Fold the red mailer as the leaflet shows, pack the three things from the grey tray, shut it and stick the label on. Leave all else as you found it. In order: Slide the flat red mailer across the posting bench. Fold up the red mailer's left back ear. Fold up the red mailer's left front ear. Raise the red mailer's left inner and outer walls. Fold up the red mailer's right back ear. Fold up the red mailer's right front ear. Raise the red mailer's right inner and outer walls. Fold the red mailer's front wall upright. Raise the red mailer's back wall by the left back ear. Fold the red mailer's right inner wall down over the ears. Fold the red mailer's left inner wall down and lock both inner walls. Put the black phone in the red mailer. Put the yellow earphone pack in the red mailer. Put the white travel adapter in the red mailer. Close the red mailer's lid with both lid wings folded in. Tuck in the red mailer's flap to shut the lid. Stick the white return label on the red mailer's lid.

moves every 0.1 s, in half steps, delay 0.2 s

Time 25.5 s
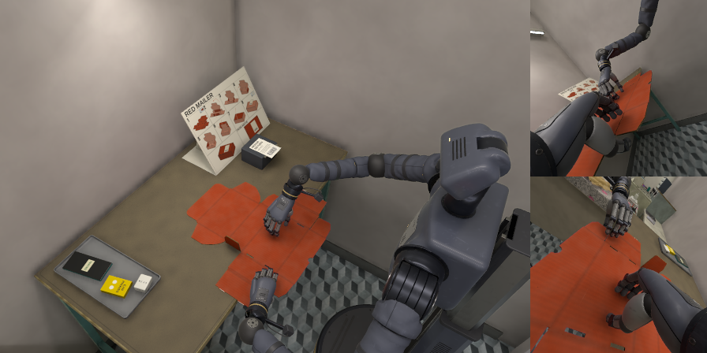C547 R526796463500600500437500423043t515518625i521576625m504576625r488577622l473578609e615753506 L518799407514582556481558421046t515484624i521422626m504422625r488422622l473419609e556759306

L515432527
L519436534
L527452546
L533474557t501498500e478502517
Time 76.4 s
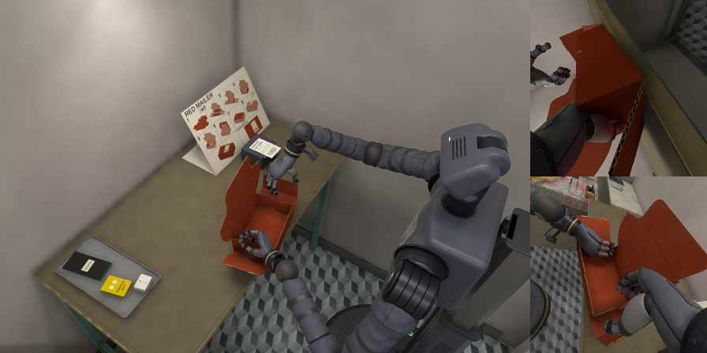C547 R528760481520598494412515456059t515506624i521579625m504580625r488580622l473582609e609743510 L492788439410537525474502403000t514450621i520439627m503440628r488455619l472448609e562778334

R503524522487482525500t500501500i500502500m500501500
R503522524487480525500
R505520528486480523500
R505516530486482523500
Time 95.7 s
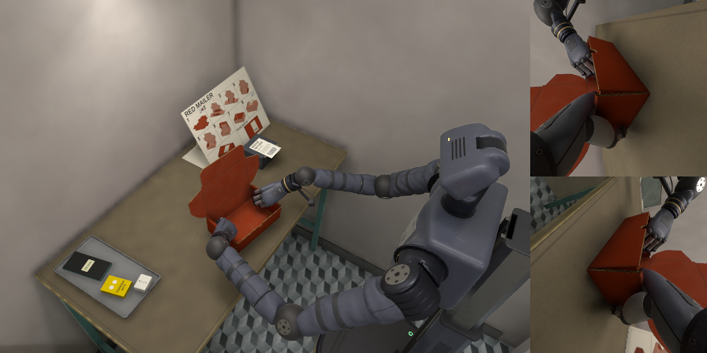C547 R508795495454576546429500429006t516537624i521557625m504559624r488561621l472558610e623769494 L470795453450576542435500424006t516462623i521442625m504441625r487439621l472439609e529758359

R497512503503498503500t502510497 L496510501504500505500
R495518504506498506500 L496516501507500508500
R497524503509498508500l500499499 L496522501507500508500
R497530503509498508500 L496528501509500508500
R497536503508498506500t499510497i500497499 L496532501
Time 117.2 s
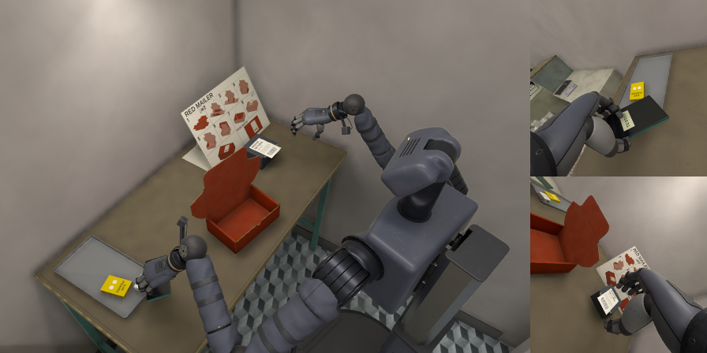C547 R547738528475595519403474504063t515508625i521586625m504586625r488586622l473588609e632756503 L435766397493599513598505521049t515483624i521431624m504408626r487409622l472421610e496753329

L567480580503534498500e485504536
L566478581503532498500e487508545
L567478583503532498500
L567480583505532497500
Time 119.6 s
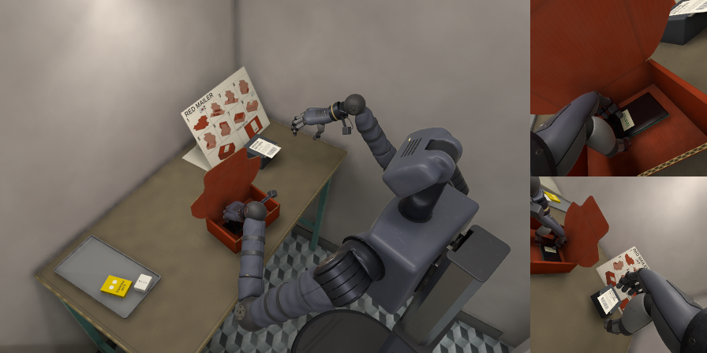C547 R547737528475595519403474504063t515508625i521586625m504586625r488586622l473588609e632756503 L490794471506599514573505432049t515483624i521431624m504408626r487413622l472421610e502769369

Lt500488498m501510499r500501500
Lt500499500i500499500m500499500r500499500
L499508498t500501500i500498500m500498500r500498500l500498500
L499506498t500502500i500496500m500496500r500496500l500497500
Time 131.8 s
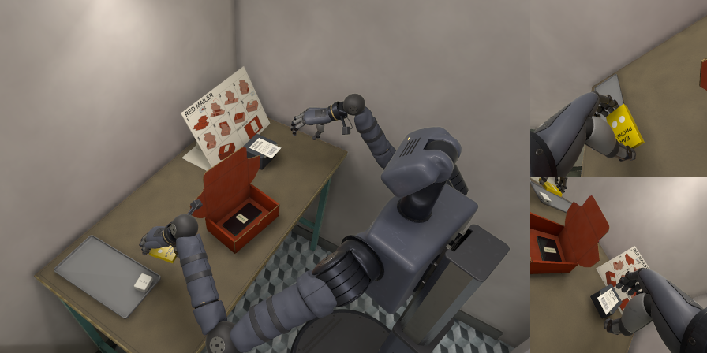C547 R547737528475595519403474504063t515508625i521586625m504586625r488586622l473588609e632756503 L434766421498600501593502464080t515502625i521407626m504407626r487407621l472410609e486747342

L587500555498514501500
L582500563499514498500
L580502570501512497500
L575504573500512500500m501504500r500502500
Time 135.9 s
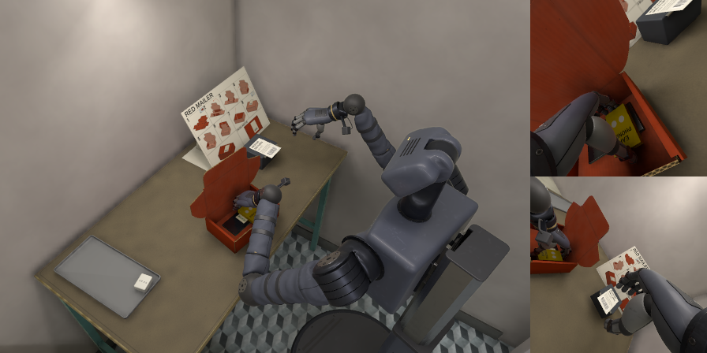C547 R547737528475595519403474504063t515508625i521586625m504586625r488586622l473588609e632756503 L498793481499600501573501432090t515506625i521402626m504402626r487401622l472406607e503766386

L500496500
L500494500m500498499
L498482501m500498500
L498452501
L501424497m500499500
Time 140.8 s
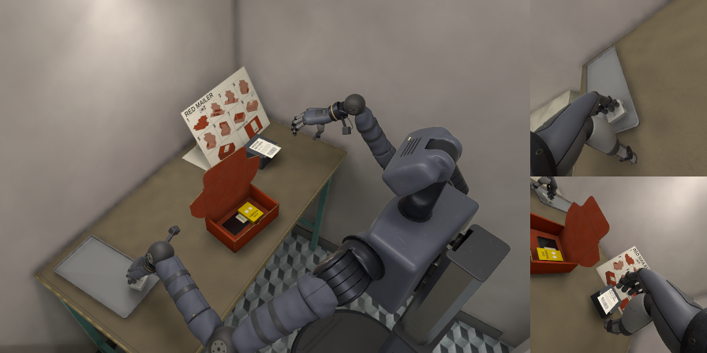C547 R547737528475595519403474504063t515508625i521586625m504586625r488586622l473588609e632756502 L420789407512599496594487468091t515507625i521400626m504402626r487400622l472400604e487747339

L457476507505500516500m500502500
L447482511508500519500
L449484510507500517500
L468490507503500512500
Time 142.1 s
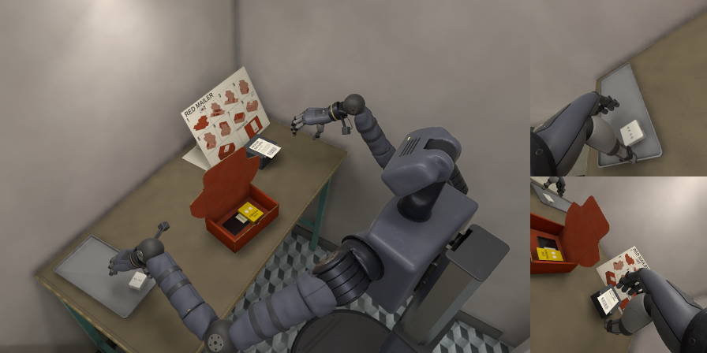C547 R547738528475595519403474504063t515508625i521586625m504586625r488586622l473588609e632756502 L407781410498600500595502468093t515507625i521400626m504399626r487400622l472400604e485746343

hold
L503504501t500493500i500507500m500508500r501507499l500505502
L503508501t500489500i500510500m500511500r501510499l500508504
L503510501t500490499i500509499m500511499r500511500
L502512499t500491499i500508499m500505499r500506500l500509503
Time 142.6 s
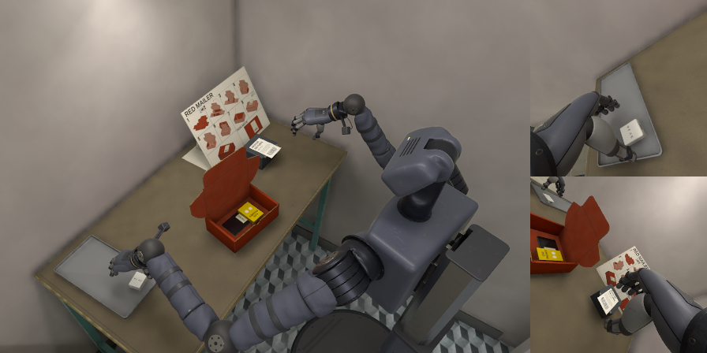C547 R547738528475595519403474504063t515508625i521586625m504586625r488586622l473588609e632756502 L407782409498600500595502468083t515503625i521405626m504404626r488404622l472403606e485746342

L503514498t500496500i500503500m500505500r500505500
L504514499t500499500m500501500
L503514501500502500500t500495500i500502500m500502500
L500516500t500498500m500502500r500501500
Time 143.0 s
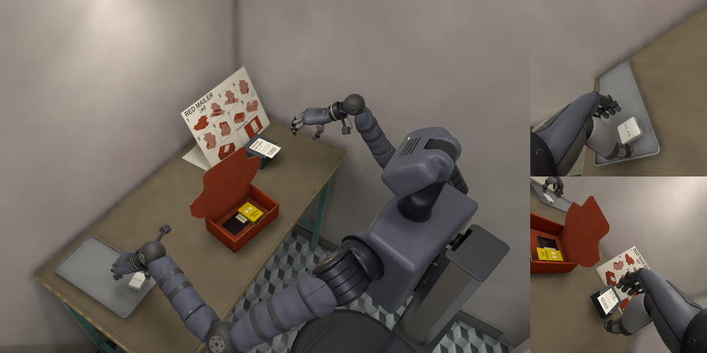C547 R547738528475595519403474504063t515508625i521586625m504586625r488586622l473588609e632756502 L408785409498600500595502468065t515493624i521413626m504413625r488413621l472413609e486747342

L500516500t500497500i500501500
L502516499t500501500i500501500
L502518499
L500520500
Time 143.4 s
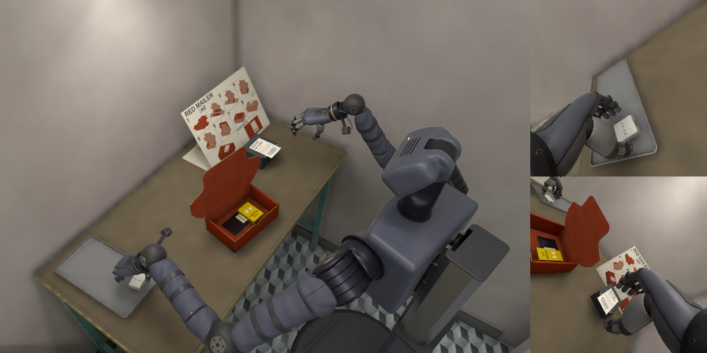C547 R547738528475595519403474504063t515508625i521586625m504586625r488586622l473588609e632756502 L408789409498600500594502467060t515490624i521415626m504415625r488415621l472413610e487748342

L500522500
L500522500
L500514500
hold
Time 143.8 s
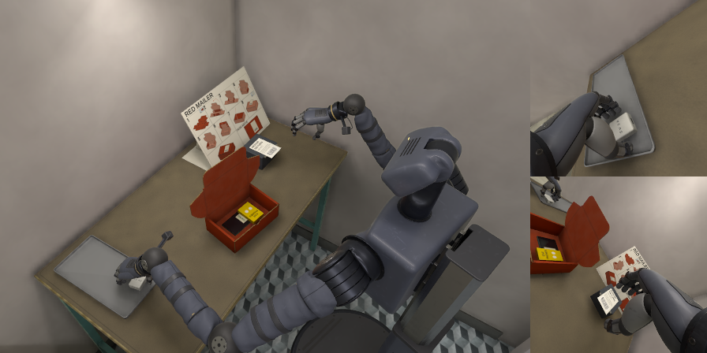C547 R547738528475595519403474504063t515508625i521586625m504586625r488586622l473588609e632756502 L408793409498600500595502467061t515491624i521416625m504415625r488415621l472413610e487749342

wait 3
L500500500t500496500i500504500m500504500r500504500l500503500
L500502500t500495500i500505500m500505500r500505500l500504500
Lt500495500i500505500m500505500r500505500l500504500
L500502500t500496500i500505500m500505500r500505500l500503500
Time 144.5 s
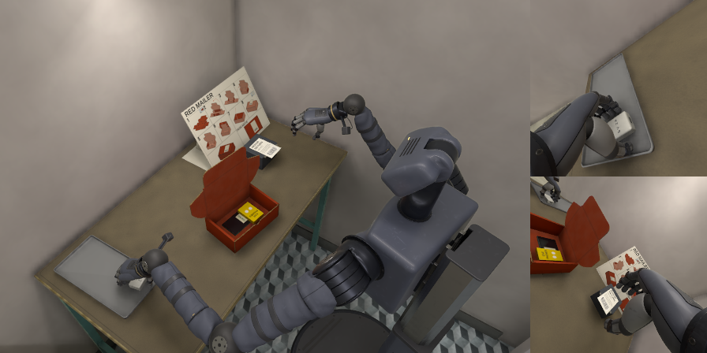C547 R547738528475595519403474504063t515508625i521586625m504586625r488586622l473588609e632756502 L408794409498600500594502467060t515491624i521416625m504415625r488415621l472413610e488750342

L500502500t500496500i500505500m500505500r500505500l500504500
L500502500t500496500i500505500m500505500r500505500
L500502500t500496500i500505500m500505500r500505500l500503500
Lt499496500i500505500m500505500r500505500l500503500
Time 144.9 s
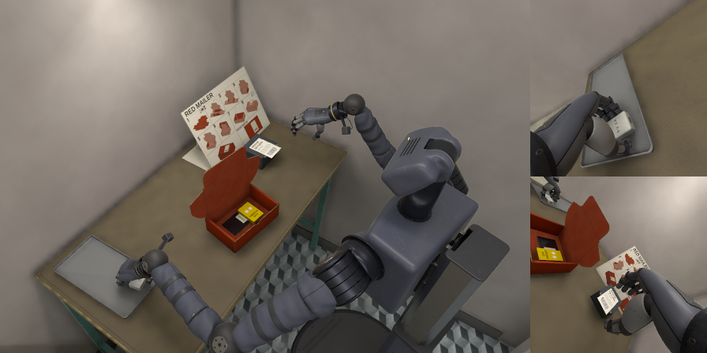C547 R547738528475595519403474504063t515508625i521586625m504586625r488586622l473588609e632756502 L408795409498600500594502467046t515484624i521423626m504423625r488422621l472419610e488750343

Lt499496500i500505500m500505500r500505500l500504500
Lt500497500i500502500m499500500r500505500l500508500
Lt501490498i500504499m500500499r500501500
Lt501482496i500507498m500502499r500501500
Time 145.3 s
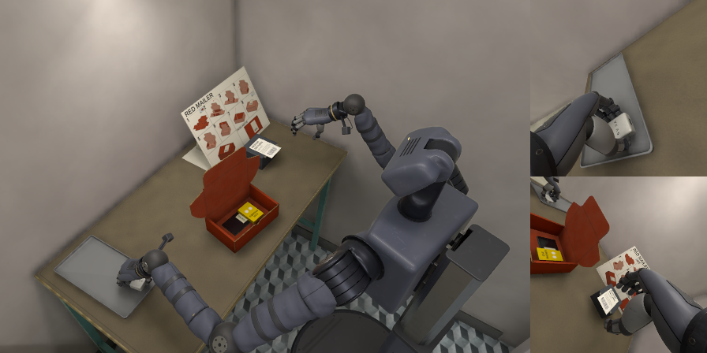C547 R547738528475595519403474504063t515508625i521586625m504586625r488586622l473588609e632756502 L408795409498600500594502467039t515482625i521428626m504428625r488428622l472424610e488750343

Lt501482496i500508498m500503499r500502499
L500492500t500483497i500511498m500506499l500502500
L502478499
L500450500
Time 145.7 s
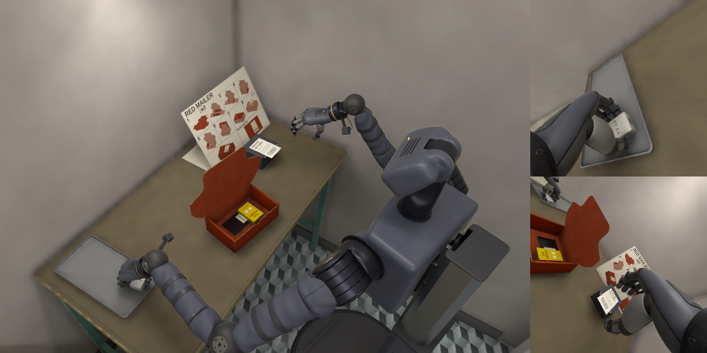C547 R547738528475595519403474504063t515508625i521586625m504586625r488586622l473588609e632756502 L408795409498600500594502467037t516480624i521428625m504427625r488428622l472430610e488750343

L507430503499502498500t500482496i499510498m500504499r500502500
L540450517499506496500
L574480532498512494500
L588490538497514495500
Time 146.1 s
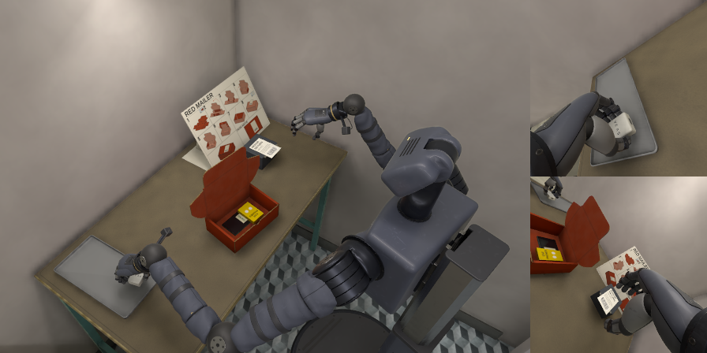C547 R547738528475595519403474504063t515508625i521586625m504586625r488586622l473588609e632756502 L409786409499600500594501467037t516481624i521429626m504428625r487428621l472432610e486747342

L583482539499514498500e504502488
L583470541501512502500e502500492
L584460543499512503500
L581456547499512503500
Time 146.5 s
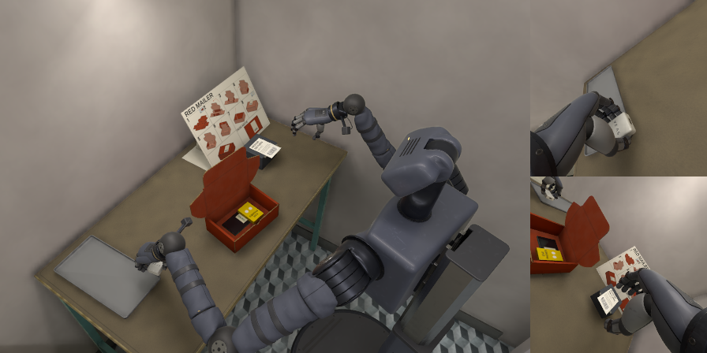C547 R547738528475595519403474504063t515508625i521586625m504586625r488586622l473588609e632756503 L424782416501600499591499459037t516480624i521428626m504428625r487428622l472432610e488748338

L581458550499512503500
L580466555499512503500
L580474560501514502500
L579488565500512500500
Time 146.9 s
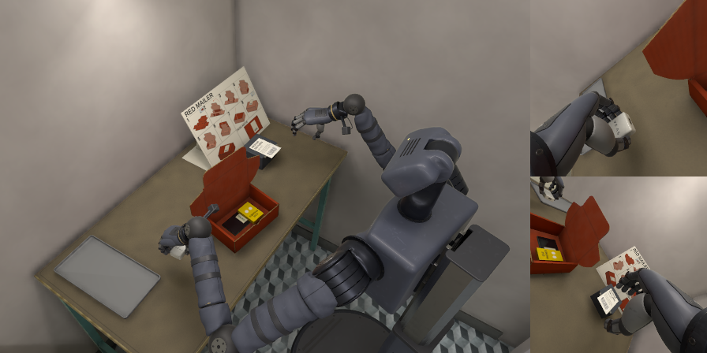C547 R547737528475595519403474504063t515508625i521586625m504586625r488586622l473588609e632756503 L444772427498600499587501450037t516480624i521428626m504428625r487428622l472432610e487749341

L577498569500512500500
L574504571502512499500
L572506572502512496500
L572510572501512497500
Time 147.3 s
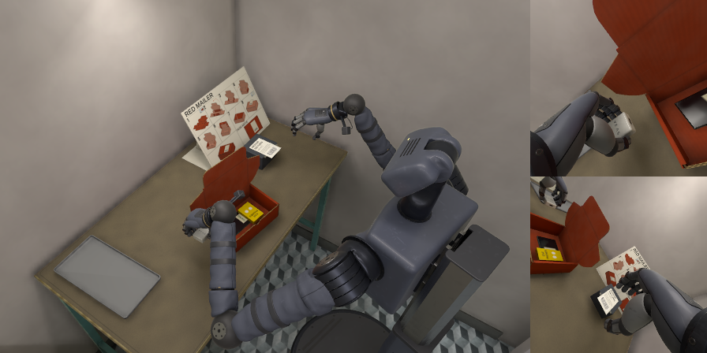C547 R547737528475595519403474504063t515508625i521586625m504586625r488586622l473588609e632756503 L462769441497600499582502442037t516480624i521428626m504428625r487428622l472432610e488754353

L569512572502510499500
L561516567502510499500
L552524557502508499500t499483497i500510498r501503499e516512547
L528548534502504499500e515514516
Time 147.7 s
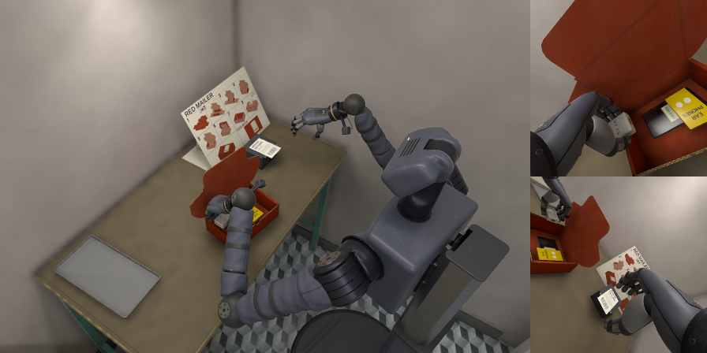C547 R547738528475595519403474504063t515508625i521586625m504586625r488586622l473588609e632756503 L477771458498600501576502435037t516480624i521428626m504428625r487428622l472432610e491759369

L505570516
L498574504
L499564498
L501548497
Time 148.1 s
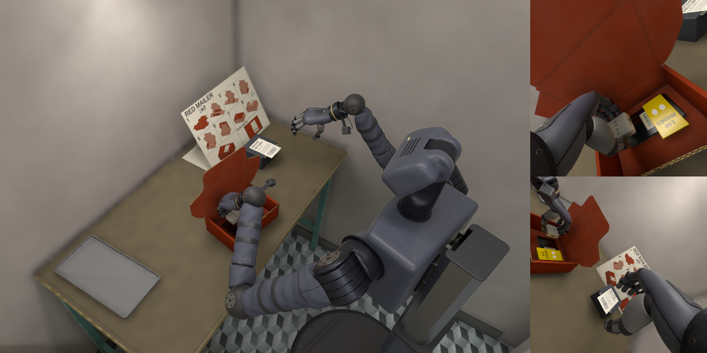C547 R547738528475595519403474504063t515508625i521586625m504586625r488586622l473588609e632756503 L484781466499600501574502433037t515481624i521429626m504428625r488428621l472432610e495762374

L500534500
L500518500
hold
hold
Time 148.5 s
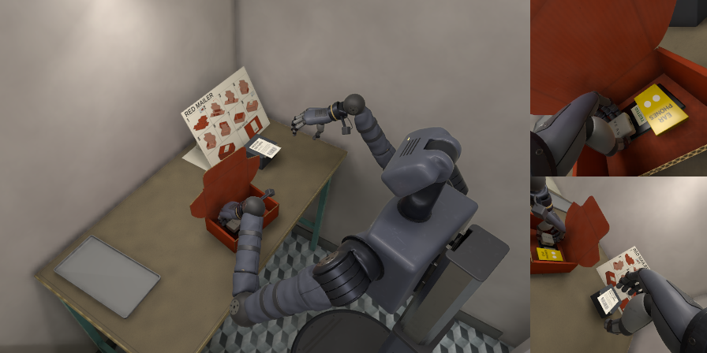C547 R547738528475595519403474504063t515508625i521586625m504586625r488586622l473588609e632756503 L484793466499600501574502433037t515481625i521429626m504428625r488428621l472432610e498765371

hold
R512500511496508505500 L499500498t500491498i500505499m500502499r500501500
R525500524495518511500 Lt500499500i500500501m500501500r500501500
R530500528494522513500 L500498500t500501500i500498500m500499500r500498500l500498500
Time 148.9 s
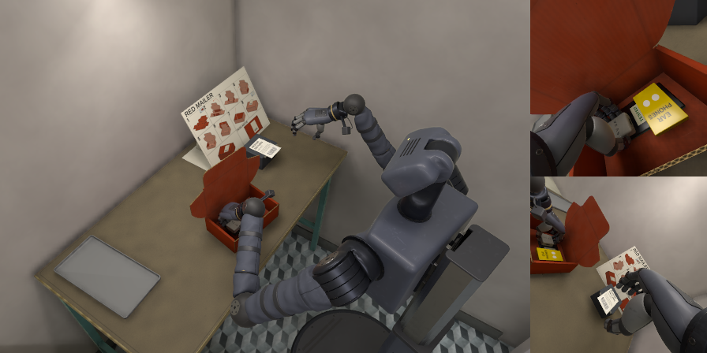C547 R547738528475595519404474504063t515508625i521586625m504586625r488586622l473588609e632756503 L484793466499600501574502433037t515481624i521429626m504428625r488428621l472432610e498766370

R531502525493520512500 L500496500t500502500i500497500m500497500r500497500l500497500
R529502526495520511500 L500494500t500503500i500496499m500496500r500496500l500495500
R525500524498518511500 L500486500t500507500i500492500m500492500r500492500l500488500
R516500513498510508500 L500462500t500509500i500489500m500489500r500489500l501486500
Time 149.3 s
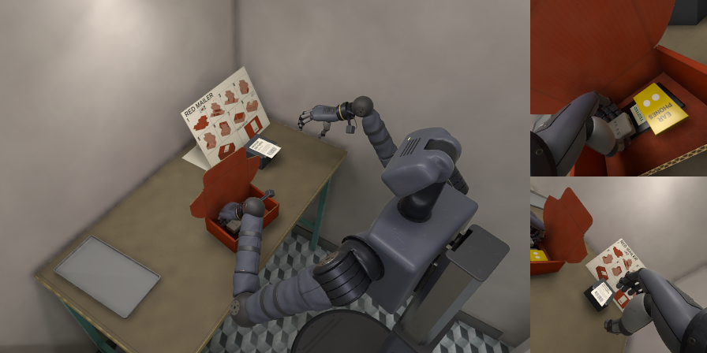C547 R554738535469593519408466521063t515508625i521586625m504586625r488586622l473588609e637760500 L484793466499600501574502433042t515483625i521426626m504426625r488426622l473429610e498766370

R506500506499504503500 L500438500
R500500500 L503428498l500495500
L507428496500502500500l499497500e479476516
L512432490506512506500
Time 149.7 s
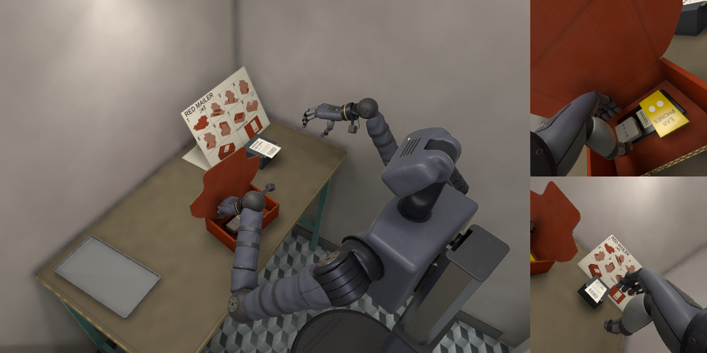C547 R557738537466592520412462528063t515508625i521586625m504586625r488586622l473588609e640762498 L484783466499600502574502433062t515492625i521415626m504415625r488415622l473415610e496764372

L518438483513524513500
L522434478517528515500
L521428477516528513500
L518432481518528512500
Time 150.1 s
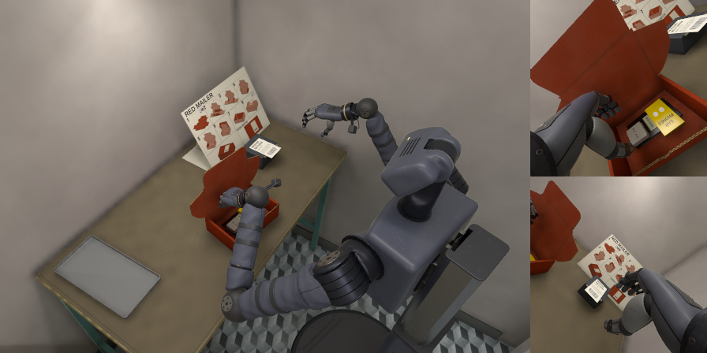C547 R556738537466592520412462527063t515508625i521586625m504586625r488586622l473588609e640762498 L487770464494600507567509426063t515492625i521414626m504414625r488415622l472412610e492759371

L517442486517528511500
L511468491509518506500
L502490496
hold
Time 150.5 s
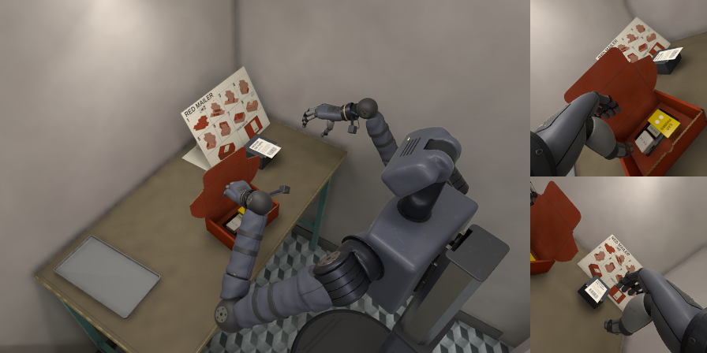C547 R556738537466592520412462527063t515508625i521586625m504586625r488586622l473588609e640762498 L491754460487596523547526415063t515492625i521414626m504414625r488415622l472412610e489756363

hold
hold
B500500501
B503500511
B508500528
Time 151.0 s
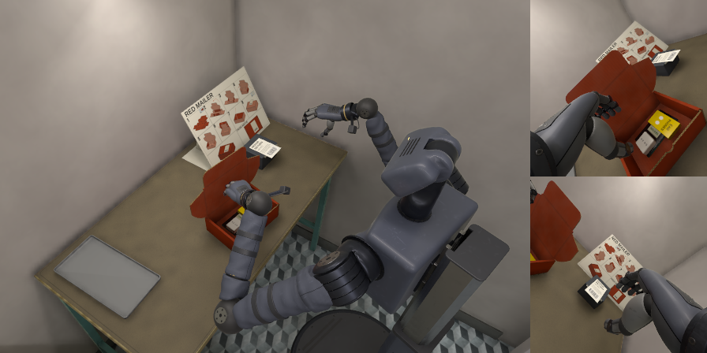C547 R556738537466592520412462527063t515508625i521586625m504586625r488586622l473588609e640762498 L491754460487596523546526415063t515492625i521414626m504414625r488415622l472412610e488755362

R496502500 B513500544
L495504499 B515501554
R495500498 B516501557
R498498496 B515501551
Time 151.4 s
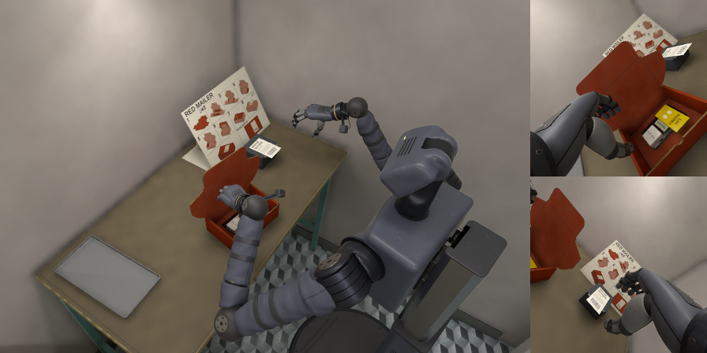C547 R543738535465592518410461520063t515508625i521586625m504586625r488586622l473588609e629762502 L484753453485596522552527419063t515492625i521414626m504414625r488415622l472412610e489755355

B511500538
R505500502 L503498501 B506500521
hold
R507498502
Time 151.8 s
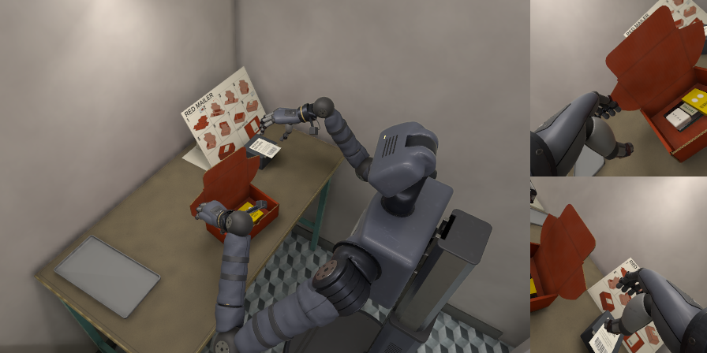C547 R515738527463592512408462506063t515508625i521586625m504586625r488586622l473588609e606762509 L470754437482596520564526428063t515492625i521414626m504414625r488415622l472412610e491755341

L503498501
hold
hold
hold
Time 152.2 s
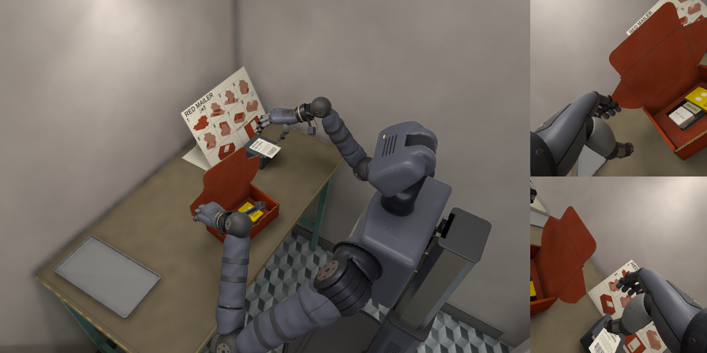C547 R515738527462592512408462505063t515508625i521586625m504586625r488586622l473588609e605762509 L470754437482596519565527429063t515492625i521414626m504414625r488415622l472412610e491755340

hold
hold
R500520494498508505500 L490496497508510504500
R499542485495518510500 L478494493513522506500
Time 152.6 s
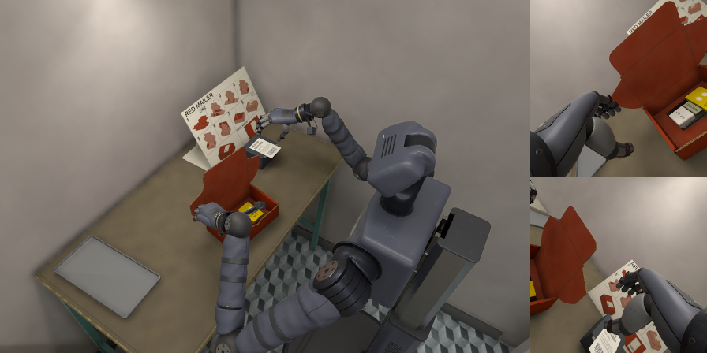C547 R514738527463592512408462505063t515508625i521586625m504586625r488586622l473588609e605762509 L469754437482596519565526429063t515492625i521414626m504414625r488415622l472412610e491755340

R498556477494520513500 L461496497515524507500
R495560474494520513500 L441498508518522509500
R495556474496520512500 L432502524518522509500
R496542476498518511500 L430508535514522510500
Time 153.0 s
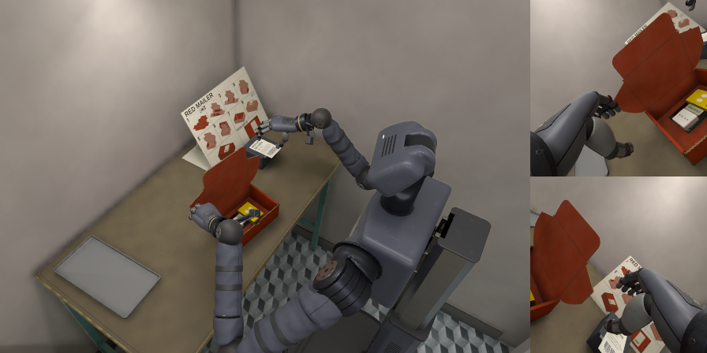C547 R514746524458590513411456516063t515508625i521586625m504586625r488586622l473588609e609769501 L464753436481594529555534424063t515492625i521414626m504414625r488415622l472412610e492754333

R499522485498512507500 L433510539512520511500
L444510535512516511500
R500500500 L468506522
L490502508503502501500
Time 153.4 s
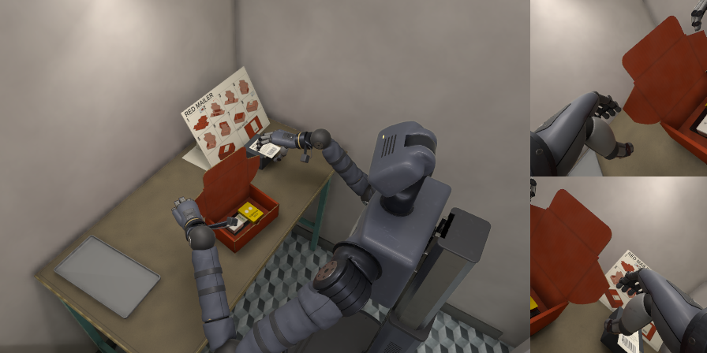C547 R513754520453587516418450528063t515508625i521586625m504586625r488586622l473588609e613778489 L449754444481589542539546420063t515492625i521414626m504414625r488415622l472412610e490752333

hold
hold
hold
hold
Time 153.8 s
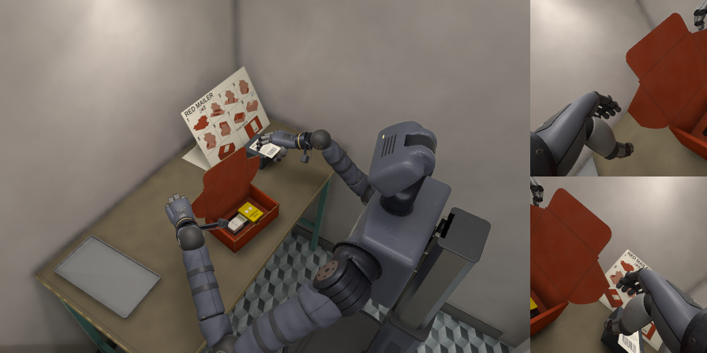C547 R513755520453587516418450528063t515508625i521586625m504586625r488586622l473588609e613778489 L445755446481587546534550420063t515492625i521414626m504414625r488415622l472412610e489752335

L503500501
L503500503
hold
hold
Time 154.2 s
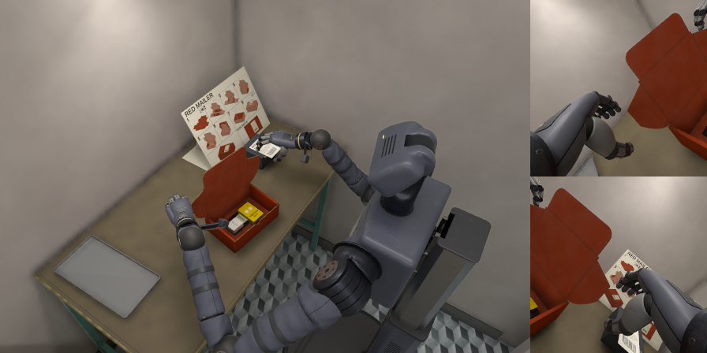C547 R513755520453587516418450528063t515508625i521586625m504586625r488586622l473588609e613778489 L445755447480587546534550421063t515492625i521414626m504414625r488415622l472412610e490752335

hold
R476504511501504502500 L491504522501496502500
R454508519501508504500 L480508545503490501500
R443512524501510504500 L473510554503488501500
R443512524501510504500 L473512554503488501500
